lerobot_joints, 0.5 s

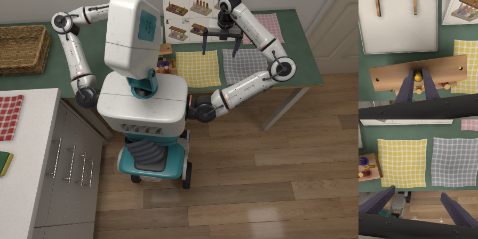R joints 143 58 -108 107 -55 108 -129, 356 -285 217, 0 0 -100, 0 -100 0, 128. L joints 118 27 -94 100 116 -94 88, 409 86 137, 1 0 -100, 27 -96 0, 23. Torso joints 205. Base. Camera -346 -195 1002, 40 6 -92, 12 -99 -2
{"right_j1.pos": 142.7, "right_j2.pos": 57.6, "right_j3.pos": -107.5, "right_j4.pos": 107.0, "right_j5.pos": -55.2, "right_j6.pos": 108.2, "right_j7.pos": -129.3, "right_grip.pos": 100, "left_j1.pos": 118.5, "left_j2.pos": 27.0, "left_j3.pos": -94.4, "left_j4.pos": 99.6, "left_j5.pos": 116.1, "left_j6.pos": -94.4, "left_j7.pos": 88.2, "left_grip.pos": 18, "t1.pos": 205.1, "forward.pos": 0.0, "left.pos": 0.0, "turn_left.pos": 0.0}

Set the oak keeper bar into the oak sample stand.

{"right_j1.pos": 142.7, "right_j2.pos": 57.7, "right_j3.pos": -107.5, "right_j4.pos": 107.1, "right_j5.pos": -55.2, "right_j6.pos": 108.2, "right_j7.pos": -129.3, "right_grip.pos": 100, "left_j1.pos": 119.3, "left_j2.pos": 24.5, "left_j3.pos": -92.6, "left_j4.pos": 107.6, "left_j5.pos": 118.4, "left_j6.pos": -91.2, "left_j7.pos": 100.2, "left_grip.pos": 10, "t1.pos": 205.2, "forward.pos": -0.1, "left.pos": 0.0, "turn_left.pos": 0.0}
